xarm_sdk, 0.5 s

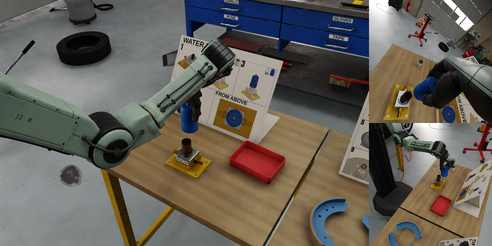R 674 48 189, -1 0 -100, 23 97 -1, 46, tips 19 24 149, 31 88 150, 8 89 150, -14 51 67. Camera 76 -555 824, 54 57 -62, 68 -73 -7
arm.set_servo_cartesian([674.2, 48.2, 188.7, -179.7, -0.3, 166.9])
arm.set_gripper_position(336)
arm.move_thumb(19.1, 23.7, 148.5)
arm.move_index(31.1, 88.3, 150.0)
arm.move_middle(7.6, 88.5, 149.7)
arm.move_ring(-13.7, 51.4, 67.2)

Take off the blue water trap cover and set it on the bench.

arm.set_servo_cartesian([746.7, 78.5, 150.8, -180.1, -0.1, 144.8])
arm.set_gripper_position(227)
arm.move_thumb(20.2, 41.1, 145.3)
arm.move_index(30.0, 80.4, 148.8)
arm.move_middle(7.6, 80.3, 147.5)
arm.move_ring(-13.6, 51.4, 67.1)
